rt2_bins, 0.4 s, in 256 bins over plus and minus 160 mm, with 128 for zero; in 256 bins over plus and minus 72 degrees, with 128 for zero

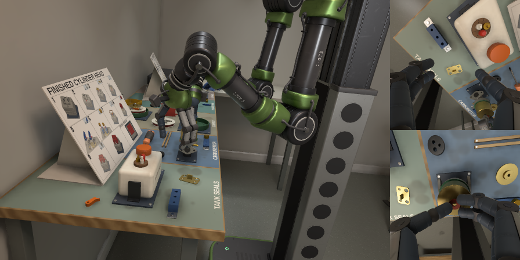R 384 72 110, 1 0 -100, 2 -100 0, 7, tips 0 -12 129, 12 11 131, -12 11 131. L 409 304 160, -1 -1 -100, 78 -63 0, 68, tips 0 43 145, 12 -42 147, -12 -42 147. Base. Camera 331 958 426, 3 -94 -34, -99 -7 9

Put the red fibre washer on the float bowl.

0 128 128 126 128 128 128 255 128 128 128 128 128 128 128 128 128 128 128 128 128 128 128 116 128 128 128 128 128 128 128 128 128 128 128 128
